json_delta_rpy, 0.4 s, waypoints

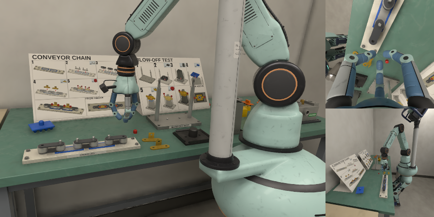R 296 332 100, 0 1 -100, 100 -8 0, 20, tips 0 -19 147, 15 9 146, -16 9 147. Base. Camera -469 539 394, 86 -40 -31, -40 -92 7

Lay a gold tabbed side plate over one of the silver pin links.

{"arm": {"position": {"x": -0.5, "y": -0.7, "z": 0.5}, "rotation": {"roll": 0.1, "pitch": -0.1, "yaw": 0.0}, "grip": 0.15, "thumb": {"thumb_x": 0.0, "thumb_y": -0.2, "thumb_z": 0.1}, "index": {"index_x": 0.4, "index_y": 0.1, "index_z": 0.1}, "middle": {"middle_x": -0.5, "middle_y": -0.3, "middle_z": -0.3}}, "base": {"forward": -24.6, "left": -54.0, "turn_left": -0.2}}
